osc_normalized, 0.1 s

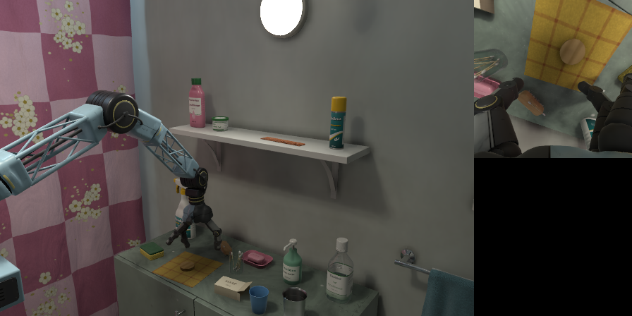R 892 52 82, 4 -5 -100, -38 92 -6, 106, tips 0 -69 176, 30 125 156, 0 60 178, -30 125 157. Camera -119 -974 805, 75 62 -25, 64 -77 -1

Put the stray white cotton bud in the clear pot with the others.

[0.043, -0.014, -0.002, -0.013, -0.008, 0.089, -0.17, 0.000, 0.013, -0.001, 0.000, 0.000, 0.000, 0.000, -0.020, 0.000, 0.000, 0.000, 0.000]
